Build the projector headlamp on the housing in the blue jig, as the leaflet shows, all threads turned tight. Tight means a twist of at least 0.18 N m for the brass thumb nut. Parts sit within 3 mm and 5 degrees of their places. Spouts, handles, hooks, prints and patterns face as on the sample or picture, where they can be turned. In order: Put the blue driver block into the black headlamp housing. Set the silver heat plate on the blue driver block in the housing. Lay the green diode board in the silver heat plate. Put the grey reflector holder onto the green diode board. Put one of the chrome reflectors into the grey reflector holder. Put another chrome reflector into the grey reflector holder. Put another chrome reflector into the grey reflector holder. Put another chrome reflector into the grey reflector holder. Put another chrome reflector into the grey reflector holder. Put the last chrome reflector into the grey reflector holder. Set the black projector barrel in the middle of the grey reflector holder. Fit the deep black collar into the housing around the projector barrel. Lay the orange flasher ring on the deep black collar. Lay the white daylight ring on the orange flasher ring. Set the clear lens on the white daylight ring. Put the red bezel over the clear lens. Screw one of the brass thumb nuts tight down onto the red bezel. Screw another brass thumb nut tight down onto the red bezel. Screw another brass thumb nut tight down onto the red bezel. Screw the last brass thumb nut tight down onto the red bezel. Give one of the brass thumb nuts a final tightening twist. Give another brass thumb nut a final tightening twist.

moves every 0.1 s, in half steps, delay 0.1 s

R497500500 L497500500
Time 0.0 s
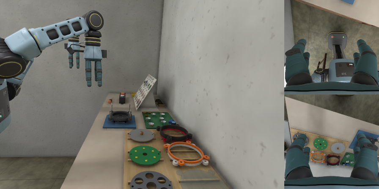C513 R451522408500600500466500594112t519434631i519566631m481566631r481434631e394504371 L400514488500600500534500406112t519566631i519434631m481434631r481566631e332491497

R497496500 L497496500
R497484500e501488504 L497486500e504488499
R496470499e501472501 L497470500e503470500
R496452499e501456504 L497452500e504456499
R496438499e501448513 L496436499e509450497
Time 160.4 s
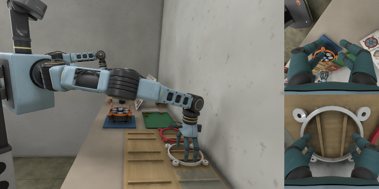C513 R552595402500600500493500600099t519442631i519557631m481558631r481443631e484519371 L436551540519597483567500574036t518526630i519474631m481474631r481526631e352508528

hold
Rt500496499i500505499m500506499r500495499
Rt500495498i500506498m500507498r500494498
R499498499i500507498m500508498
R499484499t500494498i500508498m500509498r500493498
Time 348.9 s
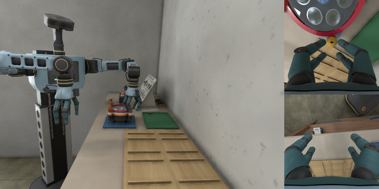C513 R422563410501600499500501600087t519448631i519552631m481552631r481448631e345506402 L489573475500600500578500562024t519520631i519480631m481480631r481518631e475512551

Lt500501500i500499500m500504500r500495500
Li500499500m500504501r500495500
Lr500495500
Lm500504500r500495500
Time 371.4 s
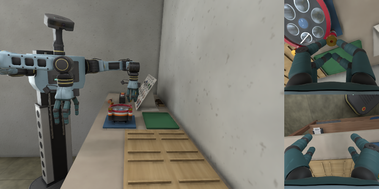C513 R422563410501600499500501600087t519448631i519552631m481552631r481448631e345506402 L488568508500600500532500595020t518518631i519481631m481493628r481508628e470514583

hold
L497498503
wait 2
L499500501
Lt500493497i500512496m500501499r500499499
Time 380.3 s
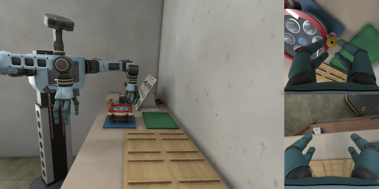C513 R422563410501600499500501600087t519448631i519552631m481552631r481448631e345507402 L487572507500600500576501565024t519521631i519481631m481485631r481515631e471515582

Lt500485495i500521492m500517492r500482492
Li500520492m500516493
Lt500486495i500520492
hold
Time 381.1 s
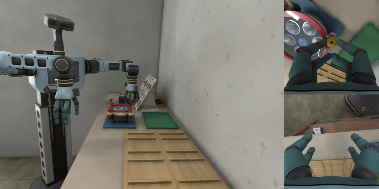C513 R422563410501600499500501600087t519448631i519552631m481552631r481448631e345507402 L486572506499600500585501553019t519518631i519483631m481494627r481506628e471515582

L476500495500636500500e501492496
L475500500500648500500
L473498504500654500500
L476498510500656500500
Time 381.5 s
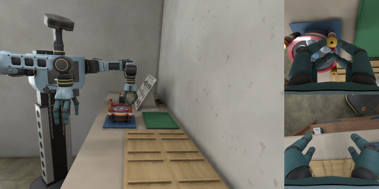C513 R422563410501600499500501600087t519448631i519552631m481552631r481448631e345506402 L482572506500600500598500480019t519518631i519483631m481494627r481506628e471515582

L477500514500656500500
L481500518500656500500
L484500521500658500500
L490500524500658500500
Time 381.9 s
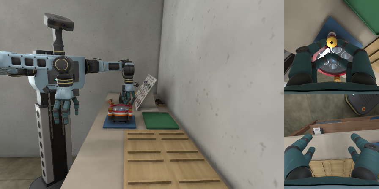C513 R422563410502600499500501600087t519448631i519552631m481552631r481448631e345506402 L479573508500600500549500413019t519518631i519483631m481494627r481506628e470516584

L495498524500658500500e490498521
L501500524500658500500e491496517
L505500523500656500500
L510500521500656500500
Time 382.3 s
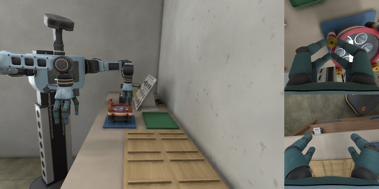C513 R422563410501600499500501600087t519448631i519552631m481552631r481448631e345506402 L479573512500600500466500406019t518518630i519482631m481494627r481506628e468516588

L515498519500658500500
L520500514500658500500
L521500510500658500500
L521498505500658500500
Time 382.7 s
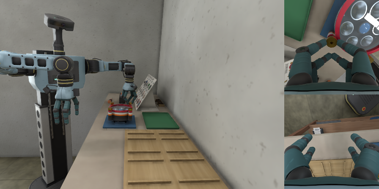C513 R422563410501600499500501600087t519448631i519552631m481552631r481448631e345506402 L481573515500600500411500455019t518518630i519482631m481494627r481506628e467516589

L523500500500658500500
L521500493500658500500e504496490
L520498489500654500500e507494485
L517498486500644500500e509494483
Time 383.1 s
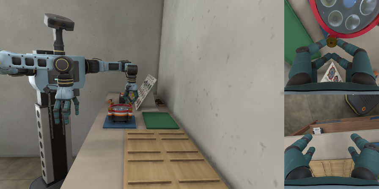C513 R422563410501600499500501600087t519448631i519552631m481552631r481448631e345506402 L486573515500600500412500547019t518518630i519482631m481494627r481506628e468516589

L513498485500628500500t500491497i500516494m500507497r500493497e509496483
L507498487500590500500t500497499i500505498m500502499r500498499
Lt500501500i500499500m500499500r500501500
Lt500503500i500496500m500497500r500503500
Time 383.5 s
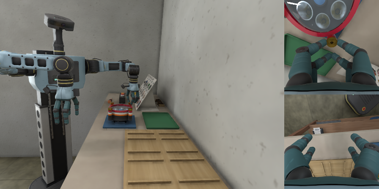C513 R422563410501600499500501600087t519448631i519552631m481552631r481448631e345506402 L488573513500600500449500586021t518519631i519482631m481494628r481506628e468516587

Lt500504500i500495500m500495500r500505500
L497500500t500508500i500492500m500486502r500514502
Li500495500m500486503r500515503
Lt500502500m500487502r500513502
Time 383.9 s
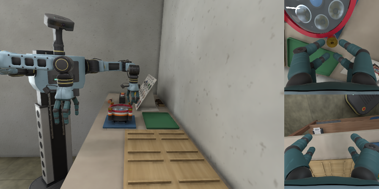C513 R422563410501600499500501600087t519448631i519552631m481552631r481448631e345506402 L488573512500600500453500589033t518525631i519476631m481486629r481514629e469516587

hold
Lm500495501r500504501
hold
hold
L494498506499464499500r500501500
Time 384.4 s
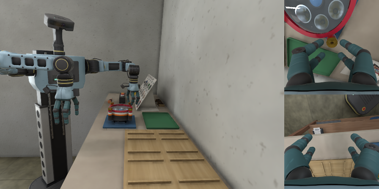C513 R422563410501600499500501600087t519448631i519552631m481552631r481448631e345506402 L488573512500600500453500588035t518526631i519474631m481475631r481525631e469516587

L490498510499428499500
L484498512499388499500
L480498514500366500500
L477498511500352500500
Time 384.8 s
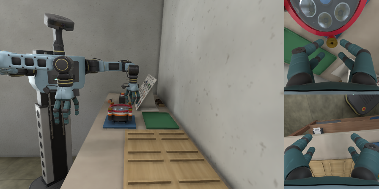C513 R422563410501600499500501600087t519448631i519552631m481552631r481448631e345506402 L487573513500600500429500570035t518526631i519474631m481475631r481525631e468516588

L474498508500346500500
L475500502500344500500e499496501
L473498498500342500500e500494497
L475498491500342500500e504494493
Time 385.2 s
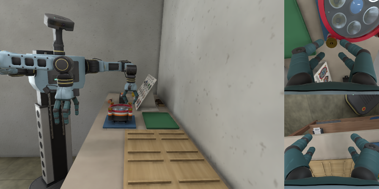C513 R422563410501600499500501600087t519448631i519552631m481552631r481448631e345506402 L483573515500600500401500486035t518526631i519474631m481475631r481526631e467516590

L476498487500342500500e507498487
L480498483500344500500e509496483
L483500480500344500500
L489500477499344499500
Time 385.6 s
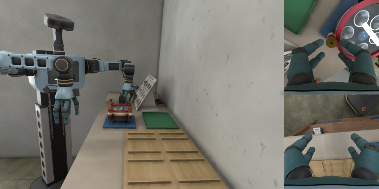C513 R422563410501600499500501600087t519448631i519552631m481552631r481448631e345506402 L480573513500600501446500416035t518526631i519474631m481475631r481526631e468516588

L495500477499342499500
L500498477499342499500
L506498477500342500500
L510498479500344500500e510494473
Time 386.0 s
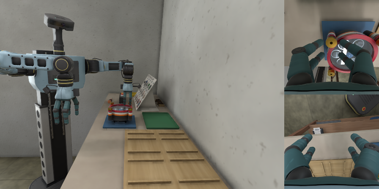C513 R422563410501600499500501600087t519448631i519552631m481552631r481448631e345506402 L479573509500600500519500402035t518526631i519474631m481475631r481526631e469516585

L513498482500344500500e509490478
L517498486499344499500
L519498490499342499500
L521498496499342499500
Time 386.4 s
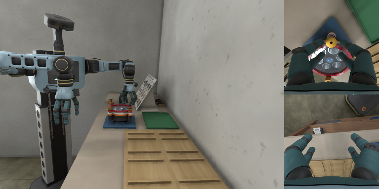C513 R422563410501600499500501600087t519448631i519552631m481552631r481448631e345506402 L482573506500600500591500459035t518526631i519474631m481475631r481526631e471515582

L523498500500344500500
L520498506500354500500
L515500507500372500500t500494500i500506500m500506500r500494500
L510500507499412499500t500488500i500512500m500512500r500488500
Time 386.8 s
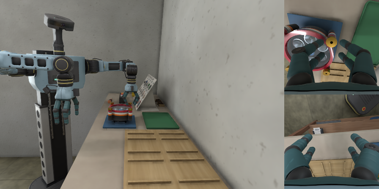C513 R422563410501600499500501600087t519448631i519552631m481552631r481448631e345506402 L485573506499600500592500540035t518526631i519474631m481475631r481525631e471515581

L504498504t500491500i500509500m500509500r500491500
L500498503500480500500t500496499i500507498m500507498r500494498
Lt500494497i500511495m500510496r500491496
L497498500500498500500t500489495i500518492m500515493r500485493
